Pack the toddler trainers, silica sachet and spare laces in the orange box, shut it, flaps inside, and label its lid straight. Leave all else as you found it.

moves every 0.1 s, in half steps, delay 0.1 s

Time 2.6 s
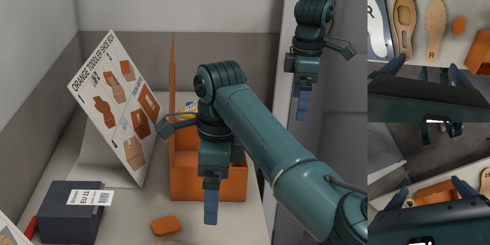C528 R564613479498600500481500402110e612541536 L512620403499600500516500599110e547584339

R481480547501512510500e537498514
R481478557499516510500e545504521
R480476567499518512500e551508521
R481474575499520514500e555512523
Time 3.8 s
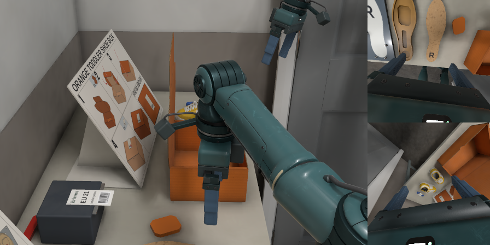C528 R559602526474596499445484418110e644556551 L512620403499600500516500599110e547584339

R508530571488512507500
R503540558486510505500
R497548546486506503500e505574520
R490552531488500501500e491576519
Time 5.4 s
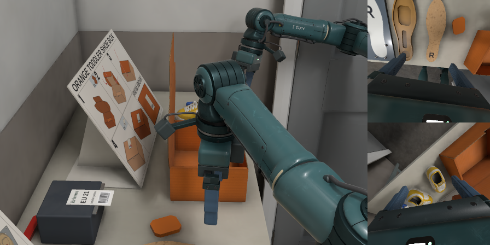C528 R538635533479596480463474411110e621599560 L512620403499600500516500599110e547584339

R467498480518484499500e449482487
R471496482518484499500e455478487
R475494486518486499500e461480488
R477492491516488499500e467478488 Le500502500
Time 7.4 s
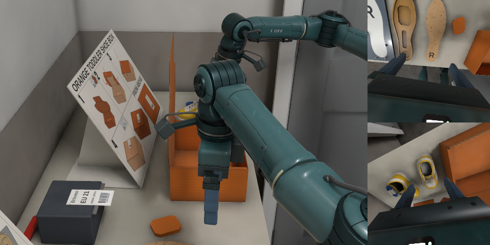C528 R523637527483598503481500402073e602591554 L512620403499600500516500599110e547584339

R490548503
R490560503
R490564501
R490558501
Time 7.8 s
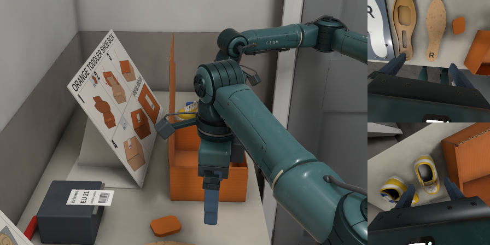C528 R521650528483598503480500402073e600596553 L512620403499600500516500599110e547584339

R490546501
R494530500
R498516500
hold
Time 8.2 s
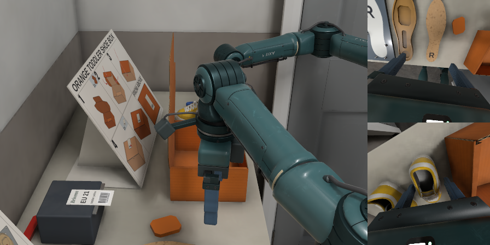C528 R520657528483598503480500402073e599598553 L512620403499600500516500599110e547584339

hold
R500500502500500500478
hold
R500500500
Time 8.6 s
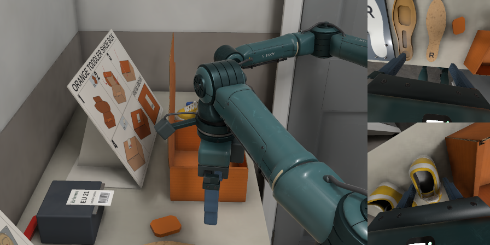C528 R520657528483598503480500402064e599598553 L512620403499600500516500599110e547584339

hold
hold
hold
R500492500 L510496503504506502460
R500480500e498486500 L522490507510514509460
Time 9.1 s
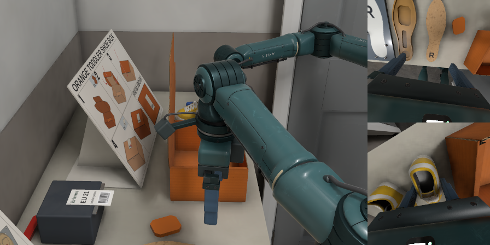C528 R520657528483598503480500402057e599598553 L512620403499600500516500599109e547584339

R500456500 L535482512517528517460
R502434498 L547478515523542523460
R504412492498500498500 L549476517526550532460
R507400480498500496500 L547476519528554536468
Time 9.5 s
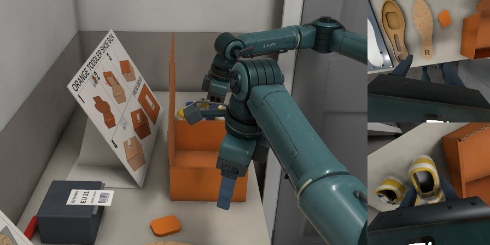C528 R520647527483598503480500402057e599595553 L520616406487598516540491591073e551585331

R515404453498496496500 L547476519526554540500
R523422425 L547476519524550541500
R522446401500492498500 L545476519520544537500
R519468387500490498500e462480474 L539480516516536531500
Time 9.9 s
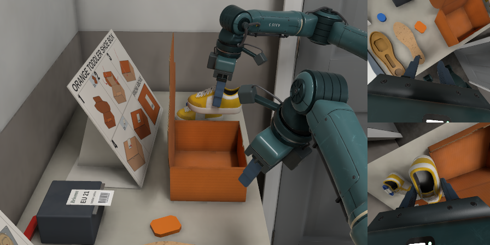C528 R523628515485599502482499402057e597588551 L531611410470586541574494567046e559589319

R509488378500488500500e452482465 L525486510511522519500
R501500378500488502500e443488454 L514494505506510508500
R489508381500488502500e439490446 L506498502502504502500
R478514391500488502500e437498440
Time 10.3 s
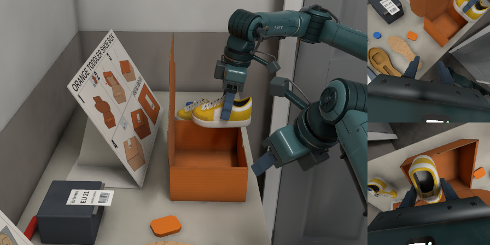C528 R524625489484599501490499400057e586584543 L536608412466579551583500555046e565590314

R471516410500490502500e445504443
R470520434500494502500e457504449
R476518461
R485512479
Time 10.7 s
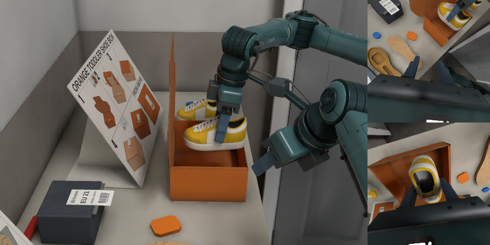C528 R518629472484599500497500400057e574584531 L536608412466579552584500555046e565591314

R494506494
R498502500
hold
hold
R496508500
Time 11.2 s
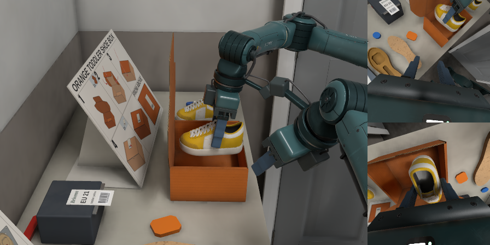C528 R517631470483599500497500400057e572585529 L536608412466579552583500555046e565591314

R492520500500502500500
R490536499502504498500
R488550499
R490564501500502500500
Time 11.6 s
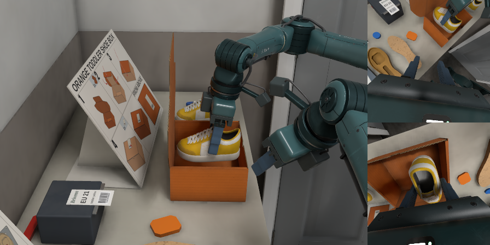C528 R515638470484599502495501400057e571588527 L536608412466579552583500555046e565591314

R492570502
R496568502
R496560500500500500500
R498544498
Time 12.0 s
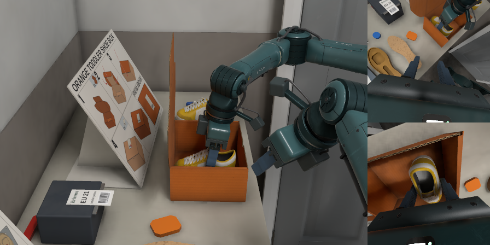C528 R514651470484599501494500400057e571594527 L536608412466579552583500555046e565591314

R500528498500500500510
R500514500500500500506
hold
hold
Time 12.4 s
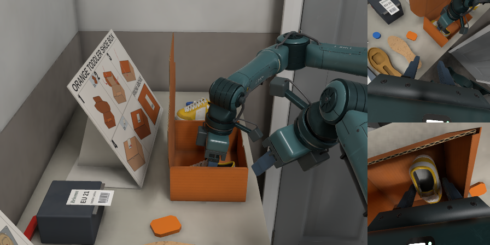C528 R514657470484599501494500400063e571597527 L536608412466579552583500555046e565591314

hold
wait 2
R500490500
R502478500
R504456500
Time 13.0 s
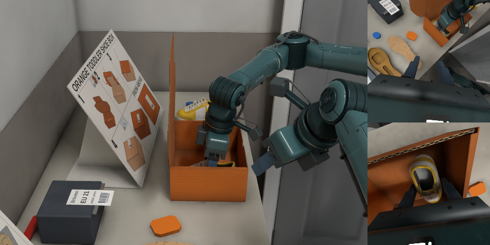C528 R514655470484599501494500400063e571597527 L536608412466579552583500555046e565591314

R506436500500502500500
R506420504500506500500
R507414514498514498523
R508416535494530498500
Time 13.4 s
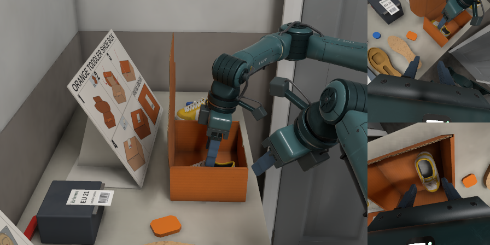C528 R515641471484599502491500400063e571591528 L536608412466579552583500555046e565591314

R509422559490548497500
R511434579488564497500
R511446589486574499500
R510464593484578499500
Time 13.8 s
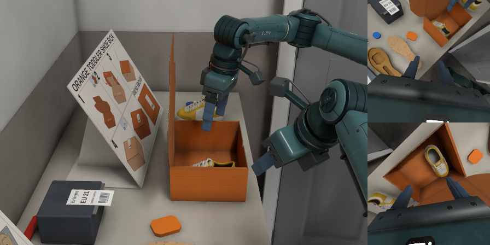C528 R517623487485599500447492416086e580584537 L536608412466579552583500555046e565591314

R510478593484580497500
R508490593486582497500e548498541
R505496588486582497500e544498535
R505502586484582497500
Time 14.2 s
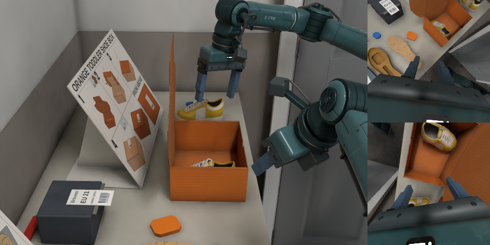C528 R519620505486599498411486456086e587584544 L536608412466579552583500555046e565591314

R505506584486582497500
R505508584486582497500
R505510584486582497500
R505514586486582497500
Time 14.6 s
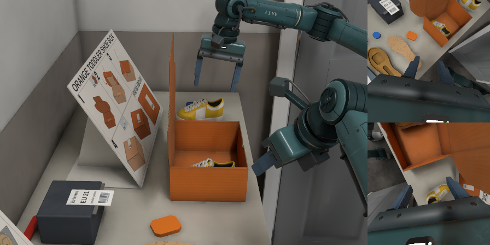C528 R520622523485599496402486517086e596585550 L536608412466579552583500555046e565591313

R503518588486582497500
R499524590488582497500
R497532590488582497500
R493546586488576499500
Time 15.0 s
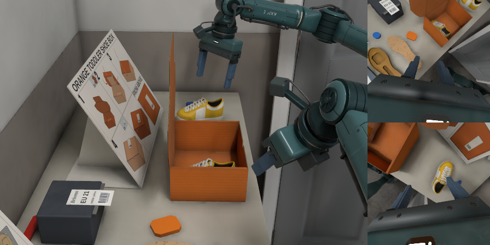C528 R521626543484599496431492572086e602588554 L536608412466579552583500555046e565591313

R489554576490568499500
R487558555492554498500
R488554535494540500500
R491540517496524500500e496506498
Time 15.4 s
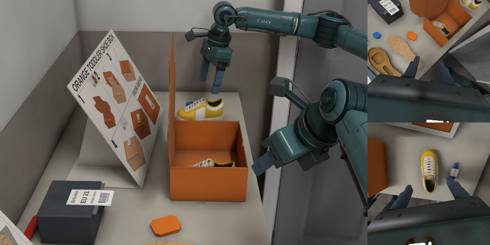C528 R519638557484599496471499596086e603592554 L536608412466579552583500555046e565591313

R496524508498512500500
R496510500500506500500
hold
hold
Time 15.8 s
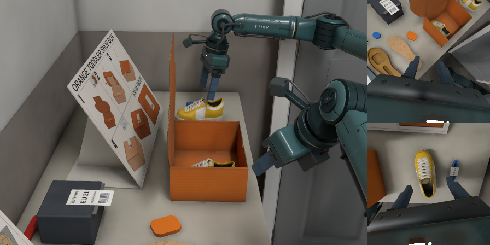C528 R518643559484599496481500598086e602593554 L536608412466579552583500555046e565590313

hold
R502510498
R502524496500502502500
R498542494500504502500
R494554492500504500500
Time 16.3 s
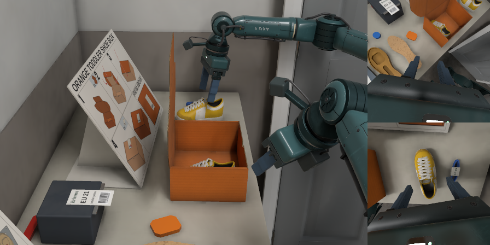C528 R518645558483598497481500598086e603594554 L536608412466579552583500555046e565590313

R492556494500502500500
R492550498
R494532500
R496518500
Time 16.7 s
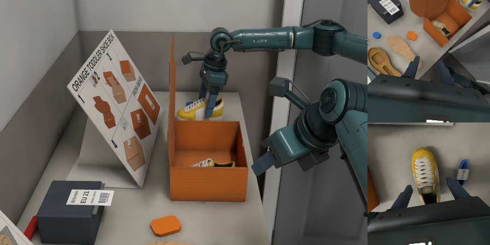C528 R517656557483598497483500598086e601598554 L536608412466579552583500555046e565590313

hold
hold
R500500500500500500465
hold
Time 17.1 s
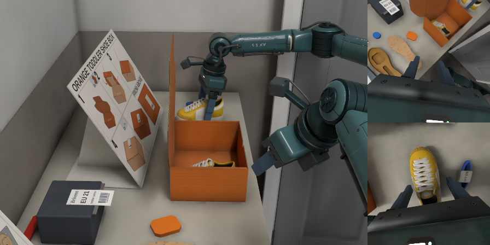C528 R517659557483598497483500598086e601598553 L536608412466579552583500555046e565590313

hold
hold
hold
hold
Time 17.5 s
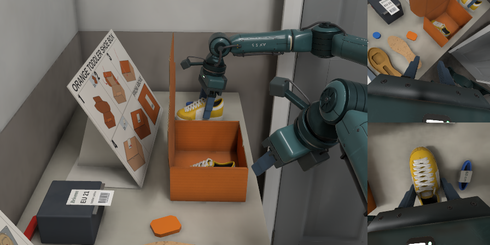C528 R517659557483598497483500598058e601598553 L536608412466579552583500555046e565590313

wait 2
R502492500
R502482498
R500464496
R503448490
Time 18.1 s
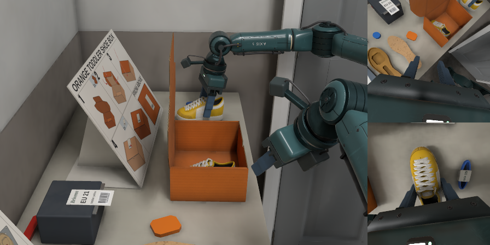C528 R517657557483598497483500598058e601598554 L536608412466579552583500555046e565590313

R510434471500502500500
R515428449500504500500
R521430425500506500500
R523436409498508498500
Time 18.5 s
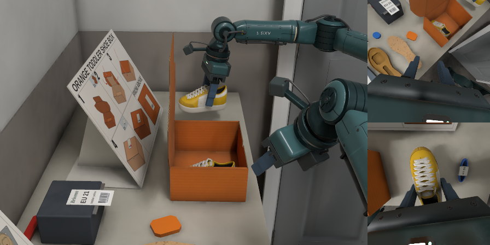C528 R518644551482598497484500599058e603594555 L536608412466579552583500555046e565590313

R522446399498510498500e492476496
R518456393498512498500e483478491
R513468389500512498500e475482486
R507478386500512500500
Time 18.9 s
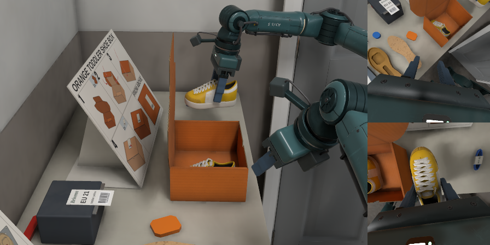C528 R523631527482598499493500600058e601588553 L536608412466579552583500555046e565590314

R498490392500512498500
R490498401500512498500
R481508419500508500500
R478516441500504500500
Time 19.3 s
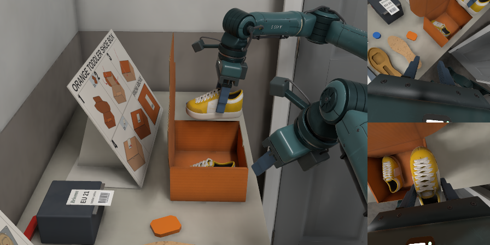C528 R522629506483598501501499600058e592587548 L536608412466579551583500555046e565591314

R480516465
R489512481
R494506494
R498502498
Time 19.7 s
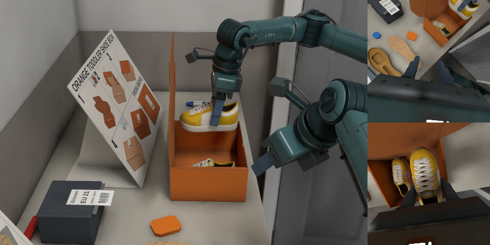C528 R518632497483599501503499600058e586587543 L536608412466579551583500555046e565591314

R500500500
hold
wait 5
R500508502500502502500
R498520502498504502500
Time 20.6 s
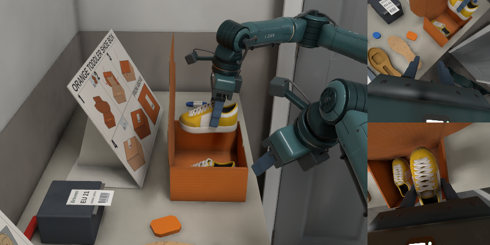C528 R518632497483598501503499600058e585588543 L536608412466579552583500555046e565591314

R496536502498504502500
R494550502500504502500
R496564500
R496568500
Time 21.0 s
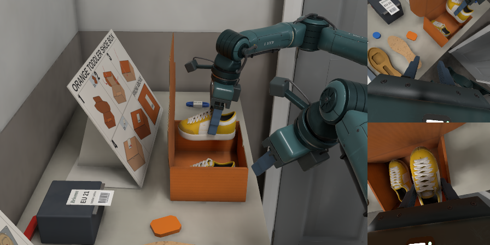C528 R517640498481598501506500600058e586591544 L536608412466579552583500555046e565591313

R496564500
R496556500e498518498
R498542498e498510498
R500526500500502502510
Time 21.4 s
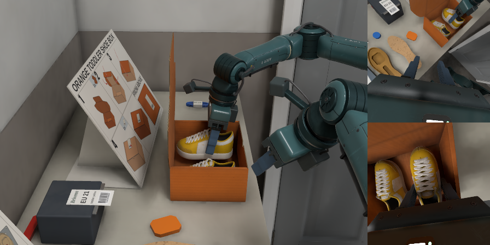C528 R517654498481598501506500600058e586596544 L536608412466579552583500555046e565590313

R500514500500500502506
R500506500498500500500
hold
R500498500500500500500
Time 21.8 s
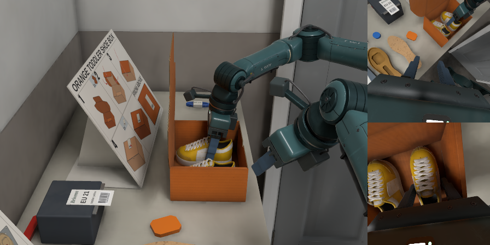C528 R517658497481598501506500600064e586598544 L536608412466579552583500555046e565590313

hold
hold
hold
hold
R500490500
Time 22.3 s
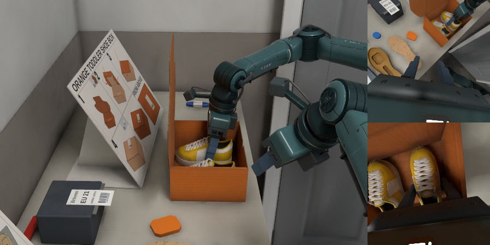C528 R517658497481598501506500600064e586597544 L536608412466579552583500555046e565590313

R502478500
R504456500
R506438500
R506422504
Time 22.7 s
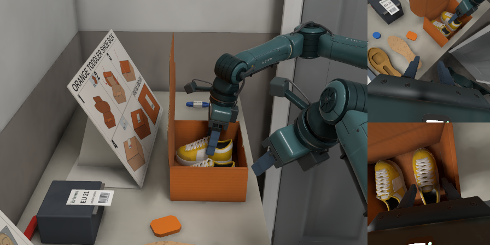C528 R517651498481598501506501600064e586596544 L536608412466579552583500555046e565590313

R505418514500500500515
R503430542
R502448570
R498476594502496500500
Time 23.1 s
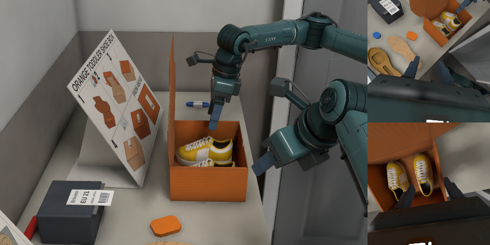C528 R518635504480598501506501600078e589590546 L536608412466579552583500555046e565590313

R496498608504494498500
R493516614504492498500
R493524614504490500500
R493530614504490500500e529506516
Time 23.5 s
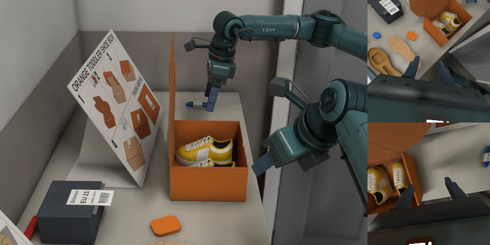C528 R517635527481598502501499600079e596590551 L536608412466579552583500555046e565590313

R491530614502488498500
R489530612500486498500
R489532612500486498500
R490532608498488498500
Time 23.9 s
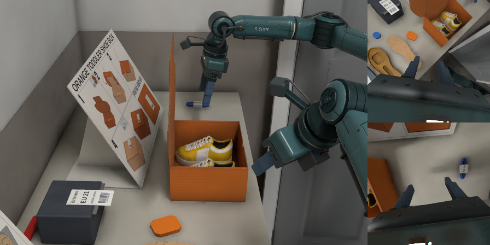C528 R516643555483599500491498600079e600592553 L536608412466579552583500555046e565590313

R488530601498488498500
R489526589498492500500
R490522574500496500500
R493516552
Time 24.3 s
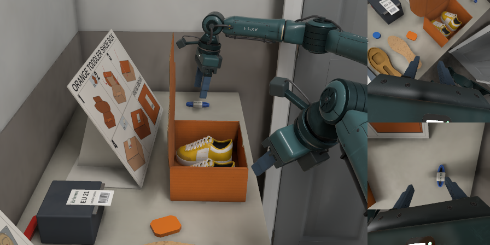C528 R514648573485599497485501599079e594594550 L536608412466579551583500555046e565590313

R494510530
hold
R498500502
hold
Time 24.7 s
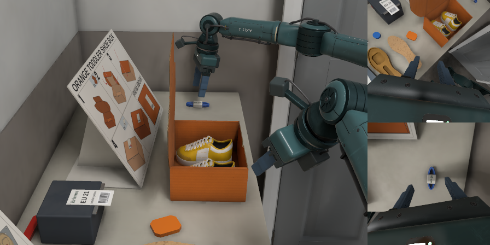C528 R514650578485599497484500599079e589595546 L536608412466579552583500555046e565590313

hold
hold
Re500492502
Re500482500 Le500502502
Re498478498 Le500502500
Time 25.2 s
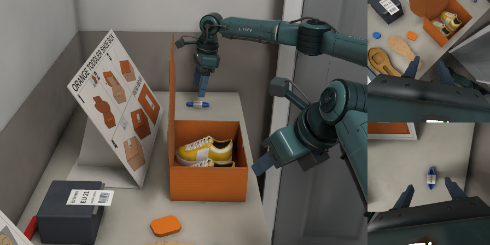C528 R514650578485599498484500599079e589594547 L536608412466579552583500555046e565590313

Re498480498
Re498482498
Re498478496
hold
